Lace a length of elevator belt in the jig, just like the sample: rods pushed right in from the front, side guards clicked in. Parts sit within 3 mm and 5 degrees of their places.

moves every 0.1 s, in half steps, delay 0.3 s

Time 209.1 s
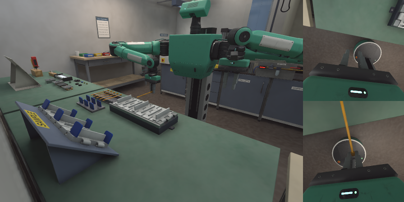C522 R509592510499600500426500567011e436520558 L590553417499600500425500566026e682516421

R592502416e576508381
R590502416
R590502418
R583502422
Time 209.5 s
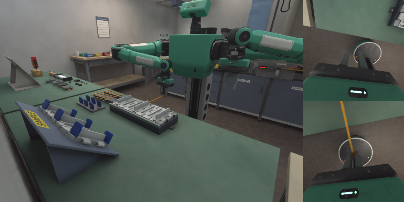C522 R529593491500600500426500567011e450523529 L590553417500600500425500566026e682515422

R561502439
R537500459
R514498480
hold
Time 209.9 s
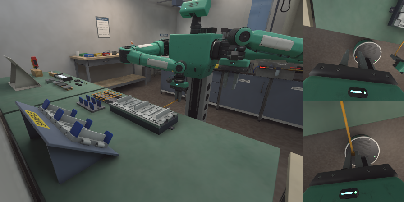C522 R548594474500600500426500567011e466525511 L590553417500600500425500566026e682515421

hold
hold
hold
hold
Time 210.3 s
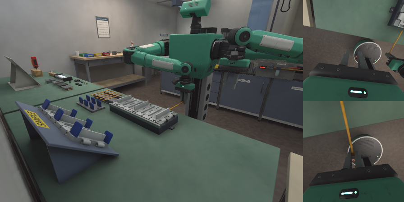C522 R551594470500600499426500567011e468526510 L590553417500600500425500566026e682515421

R500498502
R498498502
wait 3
R494500494
R486502486500502502500
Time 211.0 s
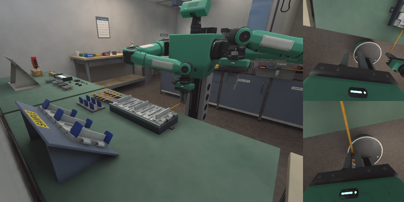C522 R551594469500600499426500567011e468526510 L590553417499600500425500566026e682515421

R480502482
R478500478
R469498467
R459498457
